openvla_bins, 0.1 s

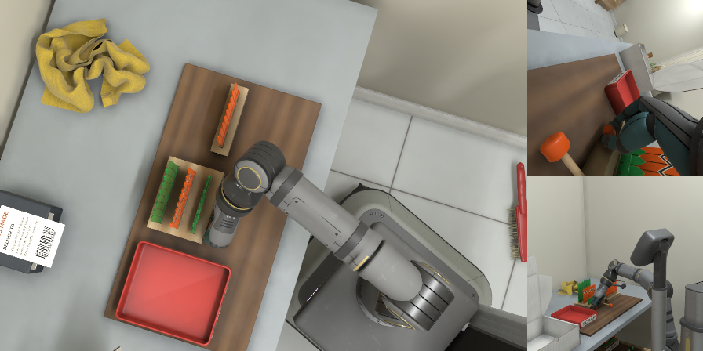R -89 89 1227, -34 -2 94, -28 95 -9, 5, tips 13 27 104, 13 53 105, 6 37 57. Camera 1268, 0 -9 -100

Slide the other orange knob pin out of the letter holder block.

128 128 128 128 128 128 0 128 128 128 128 128 128 128 128 128
